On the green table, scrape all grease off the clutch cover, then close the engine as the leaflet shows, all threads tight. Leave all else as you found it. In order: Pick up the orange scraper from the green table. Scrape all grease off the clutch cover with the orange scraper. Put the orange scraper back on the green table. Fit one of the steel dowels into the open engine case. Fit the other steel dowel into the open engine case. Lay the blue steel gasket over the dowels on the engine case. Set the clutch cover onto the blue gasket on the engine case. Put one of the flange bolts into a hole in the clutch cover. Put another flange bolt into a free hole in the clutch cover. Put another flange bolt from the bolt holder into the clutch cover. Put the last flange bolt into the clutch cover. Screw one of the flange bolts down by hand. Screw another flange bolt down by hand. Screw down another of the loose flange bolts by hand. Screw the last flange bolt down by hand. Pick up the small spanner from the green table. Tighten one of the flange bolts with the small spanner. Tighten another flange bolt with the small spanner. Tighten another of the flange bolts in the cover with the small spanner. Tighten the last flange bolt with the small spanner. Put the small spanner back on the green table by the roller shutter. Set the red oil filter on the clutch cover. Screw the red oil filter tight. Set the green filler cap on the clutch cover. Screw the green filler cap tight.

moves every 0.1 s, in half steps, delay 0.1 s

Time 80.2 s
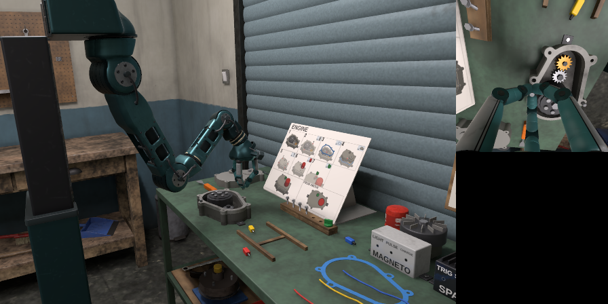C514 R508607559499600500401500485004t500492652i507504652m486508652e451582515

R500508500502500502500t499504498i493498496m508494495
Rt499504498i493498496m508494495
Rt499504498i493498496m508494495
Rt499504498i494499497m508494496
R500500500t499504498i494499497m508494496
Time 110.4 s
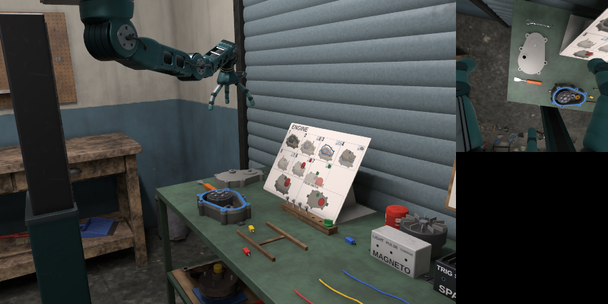C514 R501544639505600503513502401148t500399642i587550642m413550642e468501564

hold
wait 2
R500500498
hold
R500500498
hold
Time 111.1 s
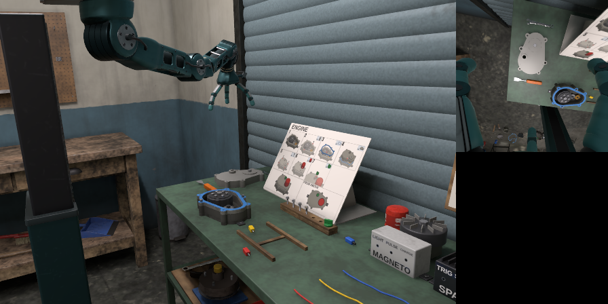C514 R501544639505600503513502401148t500399642i587550642m413550642e468502564

hold
hold
R500504500
R500512500e500514500
R500522500e500524498
R500530500e500532500
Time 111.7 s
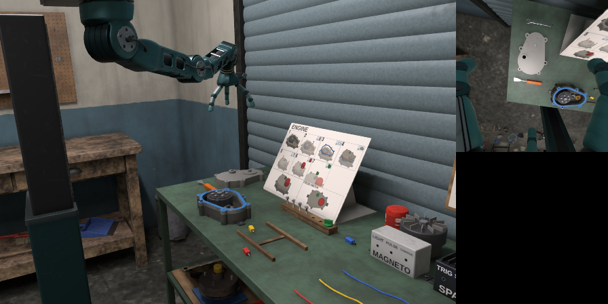C514 R501546638505600503513502401148t500399642i587550642m413550642e468503564

R500538500e500538500
R500548500e500546500
R500552500e500548498
R500552500e500548498
R500548500e500548500
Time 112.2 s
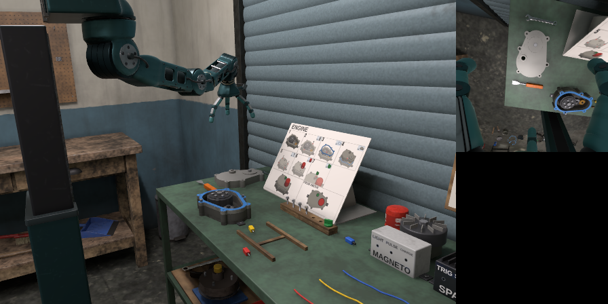C514 R501558639505600503513502401148t500399642i587550642m413550642e468514564

R500544500e500546500
R500544500e500546500
R500546500e500546500
R500546498e500546500
R500542498e500544500
